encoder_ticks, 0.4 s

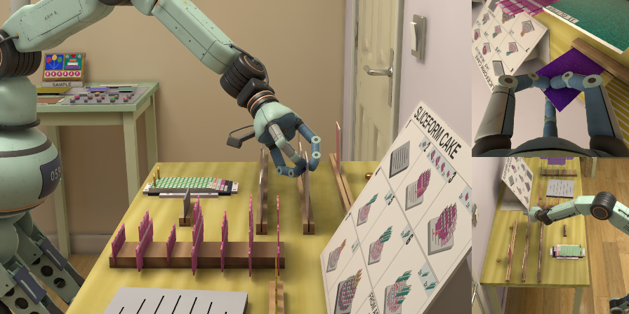R joints 23 50 71 -89 25 -16, 666 -420 115, 47 -69 -56, 46 73 -51, 3, tips 0 -9 133, 8 4 133, -8 5 144. Torso joints 258. Base. Camera 602 -1570 463, -5 96 -27, 100 5 -2
2312,2620,2858,1032,2328,1870,3,0,-9,133,8,4,133,-8,5,144,258,0,0,2048

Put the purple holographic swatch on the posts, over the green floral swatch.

2313,2609,2861,1050,2328,1849,0,0,-9,133,8,4,133,-2,1,140,258,0,0,2048
